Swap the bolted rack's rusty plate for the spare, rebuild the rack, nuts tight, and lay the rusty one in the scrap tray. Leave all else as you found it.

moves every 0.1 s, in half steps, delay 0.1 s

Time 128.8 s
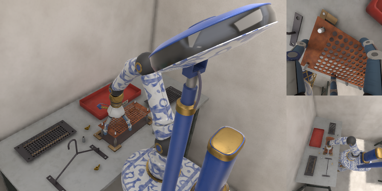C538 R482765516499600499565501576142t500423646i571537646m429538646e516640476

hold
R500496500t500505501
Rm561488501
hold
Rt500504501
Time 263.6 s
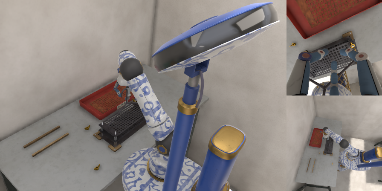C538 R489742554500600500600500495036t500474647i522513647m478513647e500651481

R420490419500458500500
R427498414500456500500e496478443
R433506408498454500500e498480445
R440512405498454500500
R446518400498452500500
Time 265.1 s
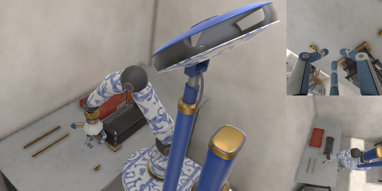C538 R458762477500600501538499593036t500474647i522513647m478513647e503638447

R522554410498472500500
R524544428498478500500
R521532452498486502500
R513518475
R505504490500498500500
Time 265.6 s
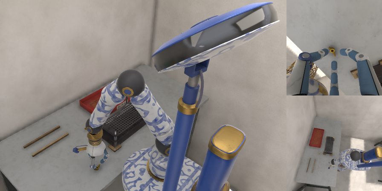C538 R464773458500600500518500598036t500474647i522513647m478513647e500640442

hold
hold
R500500502
hold
hold
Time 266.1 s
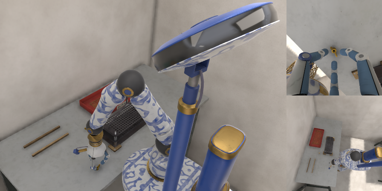C538 R464773458500600500518500598036t500474647i522513647m478513647e500640442

hold
R498514500500498500500t500502499i498499499m502499499
R498530498t500505498i494496498m506496498
R498536498500498500500t500505500i496498500m504498500
R500532500i497498501
R500518502t500503501i498499501m502499501
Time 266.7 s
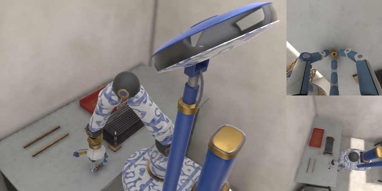C538 R463779458500600500517500599027t500478646i518510646m482511646e496643443

Rt500501499i498499499m502499499
Rt500505498i494496497m507496497
Rt500505498i493496497m507496497
hold
hold
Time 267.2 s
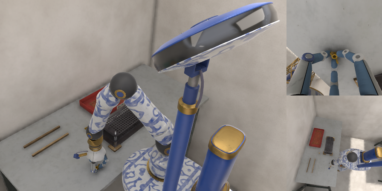C538 R463781458500600500517500599016t500483645i513508645m487508644e494644444

Rt500502500
hold
hold
R500482500500494500500t500502499m503499499
R502462502500482500500i496498498
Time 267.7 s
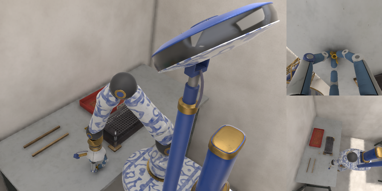C538 R463781458500600500517500599014t500484645i513507645m487507644e494644444

R507446511500458500500
R510440521500432500500
R513444530500418500500
R517452532500414498500
R517460532500414498500
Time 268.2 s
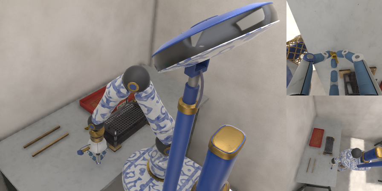C538 R465768462499600500472500596013t500485645i513507645m488507644e506637446

R517466532500414498500
R517470532500414500500
R516472534500414500500
R516474534500414498500
R516476536500412498500
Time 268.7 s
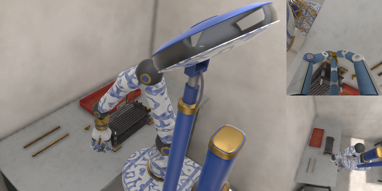C538 R470759470499600500412499548013t500485645i513507645m488507644e517633451

R518480536500414500500
R518480536500414500500
R520480538500414500500
R520482540500414498500
R519486544502412500500
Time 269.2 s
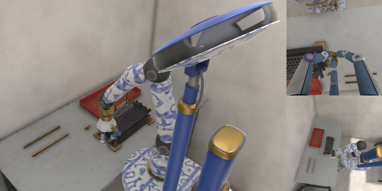C538 R475753480500600499404499472013t500485645i513507645m488507644e524631453

R521488545500412500500
R525490549500414500500
R528494555502416498500
R527500551502432498500
R520506540500452500500
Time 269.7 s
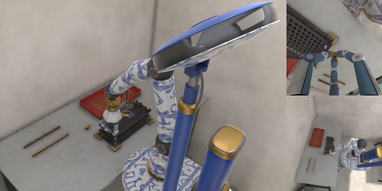C538 R481750493500600500452499412013t500485645i513507645m488507644e527631457

R512504523500474500500
hold
R500500500502498500500
hold
hold
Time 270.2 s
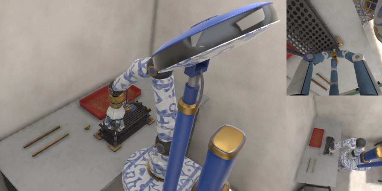C538 R483751498500600500474500404013t500485645i513507645m488507644e526632459

hold
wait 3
R500508500
R500516500
R500518500
R500514500
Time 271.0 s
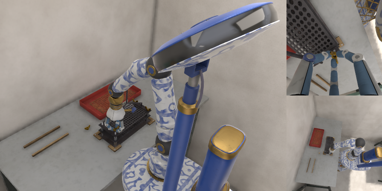C538 R483753498500600500474500404013t500485645i513507645m488507644e525632460

R500512500
R500510500
R500510500
R500512500500504500500
R500510500500524500500i496498499
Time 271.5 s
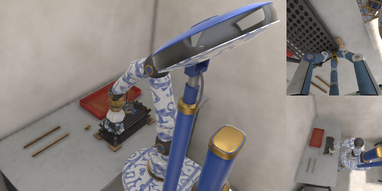C538 R483756498500600500473500404013t500485645i513507645m488506644e523633462

R500504500500546500500t500500501i498499499m501500500e489502495
R502502500500558500500
R502502500500556500500t500501500i497497499m503499499
R502500500500536500500t500503499i496497499m505499499
Ri495497498
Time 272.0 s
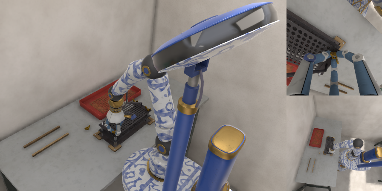C538 R483758498500600500437500422014t500485645i513508645m487507645e521633461

hold
Rm504498498
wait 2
Rt500500499i497498498m502499498
R500500498t500493500i504502500m495503500
Rt500486501i512507501m488507501
Rt500484502i514508502m486509502
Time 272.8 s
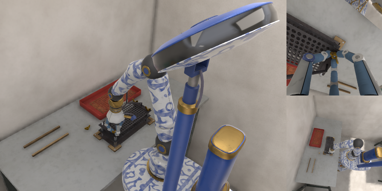C538 R483758498500600500435500424019t500481645i514509645m485508645e521633461

R500498500t500489501i511506501
R498498500t500495500
R496498498
R496498496
R495498493
